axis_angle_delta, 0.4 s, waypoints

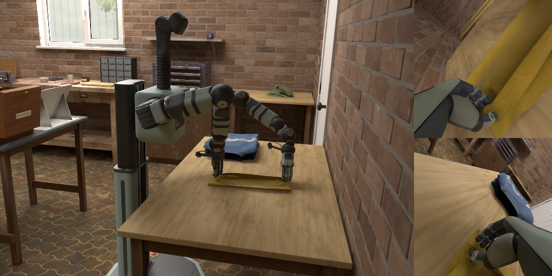R 290 52 817, 1 2 -100, -10 99 2, 16, tips 12 24 105, 18 53 105, 3 53 105, -11 54 102. L 606 80 818, 0 1 -100, -9 100 1, 17, tips 13 -24 105, 18 -53 105, 3 -54 105, -11 -53 102. Base. Camera 596 -1590 1438, -20 94 -26, 98 21 2

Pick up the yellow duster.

right position: 0.0 0.4 0.0; gripper: 2.5; thumb: 0.0 -0.3 0.0; index: 0.0 0.5 0.0; middle: 0.0 0.5 0.0; ring: 0.0 0.4 0.0
left position: -0.1 0.4 0.0; gripper: 2.6; thumb: -0.1 0.4 0.0; index: 0.0 -0.5 0.0; middle: 0.0 -0.4 0.0; ring: 0.0 -0.6 0.0
base: 0.0 0.0 0.0
